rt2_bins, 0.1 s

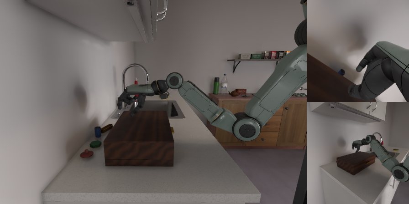R 775 -128 148, 49 -14 -86, 86 -6 50, 25, tips 19 26 148, 20 87 150, 7 52 89, -13 48 80. Base. Camera 628 582 354, 3 -97 -23, -100 -3 0

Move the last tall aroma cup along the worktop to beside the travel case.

0 138 127 128 137 130 117 200 128 128 128 128 128 128 128 128 128 128 128 128 128 128 128
